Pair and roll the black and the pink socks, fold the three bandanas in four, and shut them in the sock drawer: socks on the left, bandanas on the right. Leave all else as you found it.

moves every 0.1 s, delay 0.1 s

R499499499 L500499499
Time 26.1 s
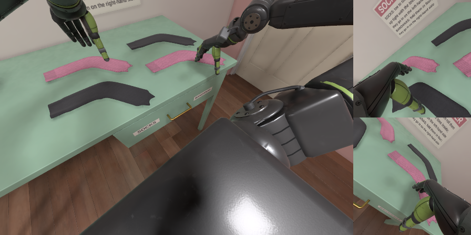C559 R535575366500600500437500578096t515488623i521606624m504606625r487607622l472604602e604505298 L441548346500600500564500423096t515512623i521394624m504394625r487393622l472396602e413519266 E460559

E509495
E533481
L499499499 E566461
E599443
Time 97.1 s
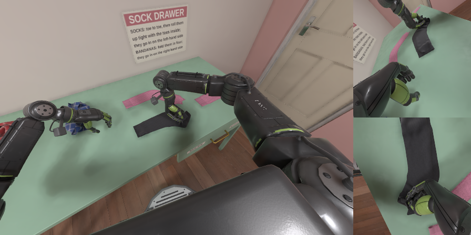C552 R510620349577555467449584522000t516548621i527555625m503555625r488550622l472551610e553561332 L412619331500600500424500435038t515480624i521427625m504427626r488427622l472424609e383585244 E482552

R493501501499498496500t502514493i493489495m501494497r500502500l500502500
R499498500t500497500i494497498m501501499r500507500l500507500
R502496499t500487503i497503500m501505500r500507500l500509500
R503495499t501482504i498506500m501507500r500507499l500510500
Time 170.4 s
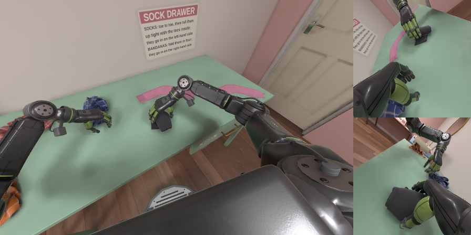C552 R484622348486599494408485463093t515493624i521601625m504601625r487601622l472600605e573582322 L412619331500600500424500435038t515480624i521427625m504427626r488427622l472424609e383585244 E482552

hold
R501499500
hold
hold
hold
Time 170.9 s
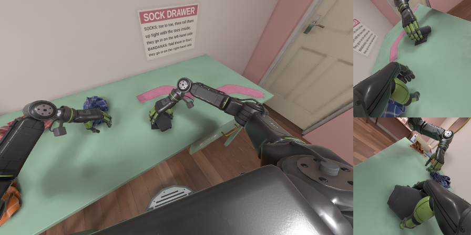C552 R484624349486599494408485463093t515493624i521601625m504600625r487601622l472600605e573583321 L412619331500600500424500435038t515480624i521427625m504427626r488427622l472424609e383585244 E482552

R501499499t500501500i500499500r500499500l499500500
Rt500503500i500498500r500495500l500497501
Rt500512502i499494501m500497500r500494500l500496502
R502499500500500501500t500523502i499488502m500493500r500494500
Rt501534500i499482502m500489500l500499500
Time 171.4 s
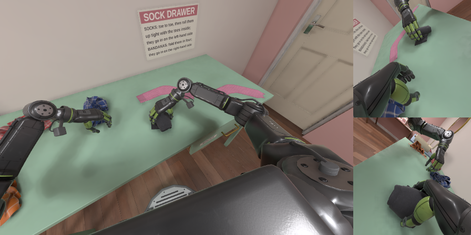C552 R484624348486599494408485463088t515497625i521598625m504600625r487597622l473595607e573583321 L412619331500600500424500435038t515480624i521427625m504427626r488427622l472424609e383585244 E482552

Rt501532497i500483501m500490500r500497500l500499501
R501500500t501524495i500486499m500491500r500495500l500496502
R502500500499500501500t501519492i500485497m500484498r500491500l500493502
Rt500503497i500492497m500490499r500494500l500494502
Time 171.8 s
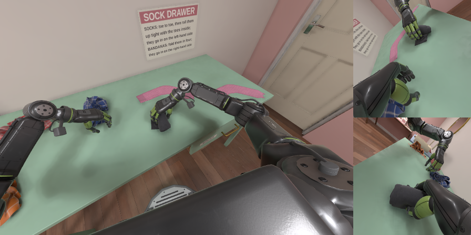C552 R484625349485599494408484463032t516534623i520577627m504586625r487591622l472593608e573583321 L412619331500600500424500435038t515480624i521427625m504427626r488427622l472424609e383585244 E482552

R501499500500500501500t499488502i500500499r500492500l499495501
R501499500t499469504i501515500m499508501r500501500l499502499
R502499499500500501500t499478503i501508501m499502501r500494500l499498499
R502499499t499483501i500508500m500505501r500501500l500503498
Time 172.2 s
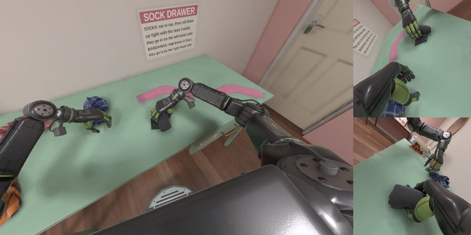C552 R485625349484599494409483464046t516519624i521579625m504582625r487585622l473584611e574584321 L412619331500600500424500435038t515480624i521427625m504427626r488427622l472424609e383585244 E482552

Rt500497500i500499500m500499500r500497500l500500499
R501499500500500501500l500501499
Rt500504500i500496500m500496500r500496500l500496500
R502499500499500501500t500512499i500495500m500497500r500494500l500494500
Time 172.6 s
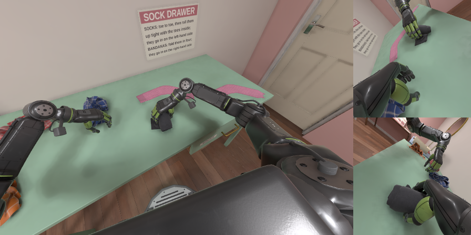C552 R485625349483598493409482464055t515512624i521581625m504582625r487582622l473584609e574584321 L412619331500600500424500435038t515480624i521427625m504427626r488427622l472424609e383585244 E482552

R502499500499500502500t501523496i500489499m500494499
R502500499499500502500t503534491i500483497m500491498r500495500l500496500
R502499499499500502500t503529491i500483497m500489498r500494500l500495500
R501499500499500502500t501517495m500491499r500492500l500492500
